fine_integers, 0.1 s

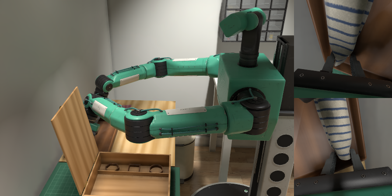R 774 -94 807, 35 13 -93, 94 -4 34, 36. L 774 140 808, 34 38 -86, -94 12 -32, 36. Base. Camera 340 1185 1575, 10 -89 -44, -99 -10 -2
77429,-9386,80703,20954,20681,5156,3579,77406,13967,80776,-17980,18941,606,3606,0,0,0

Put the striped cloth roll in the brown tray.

77095,-9630,81671,20955,20682,5153,3578,76978,13687,81649,-17981,18950,611,3626,6,-5,-1
